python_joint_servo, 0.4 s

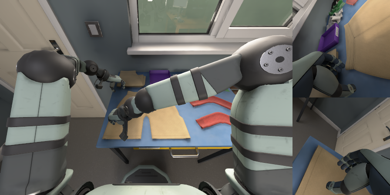R joints 137 2 66 118 26 -2 -33, 343 131 894, 0 -1 -100, 38 92 -1, 42, tips 13 12 105, 18 66 105, 3 67 106, -10 67 102. L joints 131 -4 -29 78 -66 -20 -28, 575 175 900, 0 1 -100, -52 86 1, 42, tips 13 -12 104, 18 -67 105, 3 -66 105, -10 -67 102. Torso joints 599. Base. Head 0 49. Camera 133 1 1329, 66 0 -75, 0 -100 0
right.servo_j([2.385, 0.037, 1.155, 2.054, 0.460, -0.030, -0.582])
right.gripper.move(0.042)
right.move_thumb(0.013, 0.012, 0.105)
right.move_index(0.018, 0.066, 0.105)
right.move_middle(0.003, 0.067, 0.106)
right.move_ring(-0.010, 0.067, 0.102)
left.servo_j([2.283, -0.063, -0.511, 1.354, -1.150, -0.352, -0.489])
left.gripper.move(0.042)
left.move_thumb(0.013, -0.012, 0.104)
left.move_index(0.018, -0.067, 0.105)
left.move_middle(0.003, -0.066, 0.105)
left.move_ring(-0.010, -0.067, 0.102)
torso.move(0.599)
base.move(0.000, 0.000, 0.000)
head.move(0.001, 0.849)

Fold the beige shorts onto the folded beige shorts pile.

right.servo_j([2.277, -0.089, 1.130, 1.917, 0.345, -0.079, -0.805])
left.servo_j([2.111, -0.027, -0.406, 1.078, -1.179, -0.442, -0.500])
left.move_thumb(0.012, -0.012, 0.105)
left.move_index(0.018, -0.067, 0.106)
left.move_middle(0.003, -0.067, 0.106)
